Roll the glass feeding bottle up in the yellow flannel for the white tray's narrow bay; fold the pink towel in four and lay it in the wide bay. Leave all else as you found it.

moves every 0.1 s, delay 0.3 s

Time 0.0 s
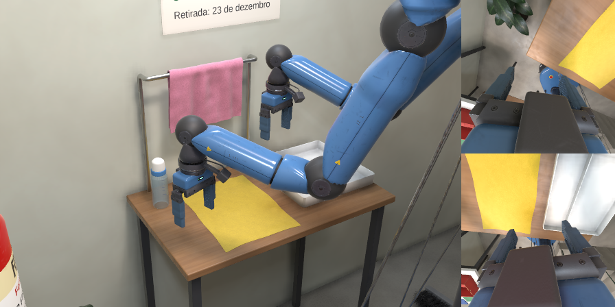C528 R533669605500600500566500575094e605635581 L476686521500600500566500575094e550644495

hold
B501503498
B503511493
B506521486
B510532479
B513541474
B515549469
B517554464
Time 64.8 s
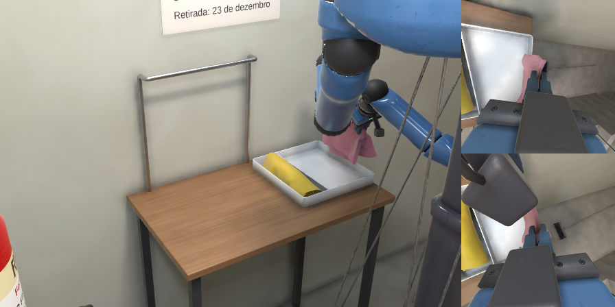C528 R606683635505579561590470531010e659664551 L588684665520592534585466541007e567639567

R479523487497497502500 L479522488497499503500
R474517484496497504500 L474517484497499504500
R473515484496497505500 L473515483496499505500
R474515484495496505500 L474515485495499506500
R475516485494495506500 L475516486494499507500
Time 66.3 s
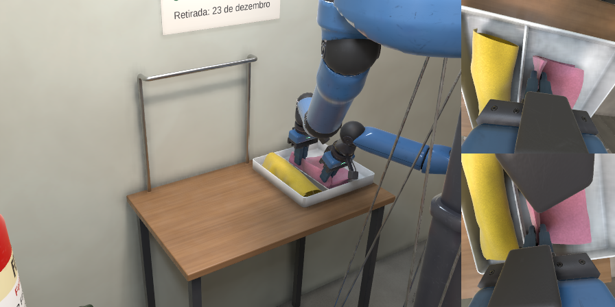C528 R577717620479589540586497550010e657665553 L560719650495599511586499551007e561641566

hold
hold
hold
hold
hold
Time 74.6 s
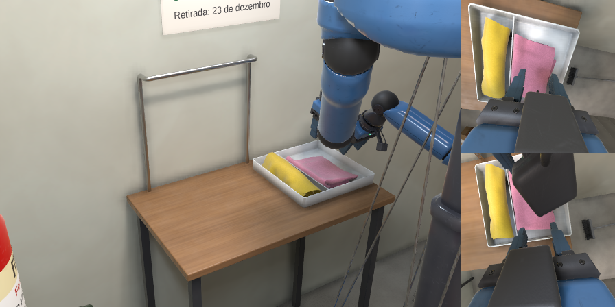C528 R594689618475585547586498551050e669663544 L576690648490598519586499551050e568645560

done
